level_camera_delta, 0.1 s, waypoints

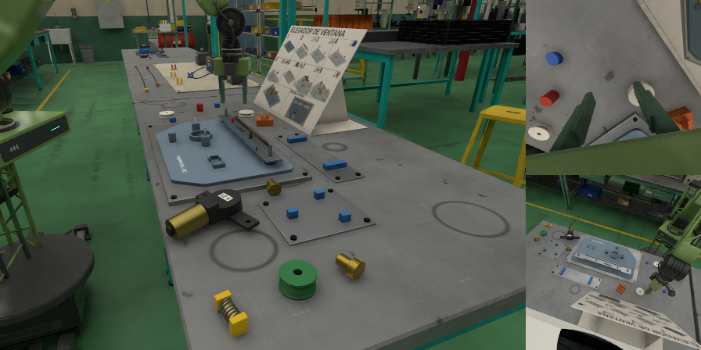R -98 263 1147, 0 100 0, 99 0 -15, 64. Base. Camera 301, 0 42 91, 100 1 0

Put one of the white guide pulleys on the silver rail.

R521501481500500500500 B501500500
